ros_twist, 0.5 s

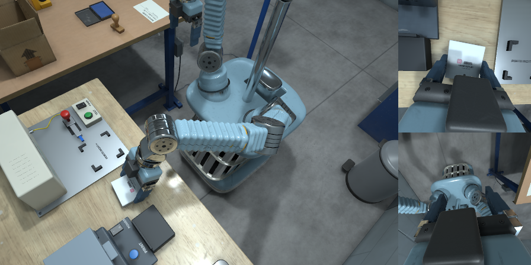R 289 -127 177, 3 0 -100, 0 -100 0, 94. L 684 151 25, 43 -6 -90, -14 -99 0, 78. Camera 768 439 775, -39 -35 -85, -76 64 9

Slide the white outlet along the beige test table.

right_twist: {linear: {x: 0.067, y: -0.033, z: -0.034}, angular: {x: 0.03, y: -0.60, z: 0.16}}
right_gripper: {position: 0.094}
left_twist: {linear: {x: -0.031, y: 0.002, z: 0.014}, angular: {x: -0.01, y: -0.01, z: -0.46}}
left_gripper: {position: 0.068}
